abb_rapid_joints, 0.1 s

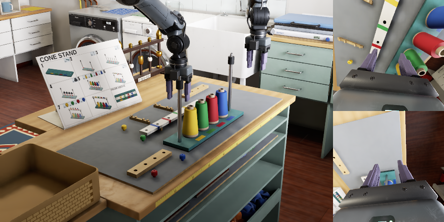R joints 62 76 -123 127 -39 -38 35, 182 -339 187, 0 0 -100, -100 0 0, 51. L joints 66 8 -118 88 -57 -22 -89, 330 22 129, 0 0 -100, -98 -22 0, 61. Torso joints 712. Base. Camera -615 1397 742, 55 -75 -37, -81 -59 -1
T_ROB_R: MoveAbsJ [62.2,76.4,-122.8,127.5,-38.8,-37.7,34.6], vmax, fine, tool0;
T_ROB_R: g_MoveTo 50.6;
T_ROB_L: MoveAbsJ [65.8,8.3,-118.1,87.7,-57.3,-22.5,-88.8], vmax, fine, tool0;
T_ROB_L: g_MoveTo 60.9;
Set_torso [712.4];
Set_base [0.0,0.0,0.0];

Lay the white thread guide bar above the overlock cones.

T_ROB_R: MoveAbsJ [62.2,76.5,-122.8,127.5,-38.8,-37.6,34.6], vmax, fine, tool0;
T_ROB_L: MoveAbsJ [64.8,1.7,-120.7,74.9,-53.7,-16.5,-102.4], vmax, fine, tool0;
Set_base [-0.1,-0.2,0.0];
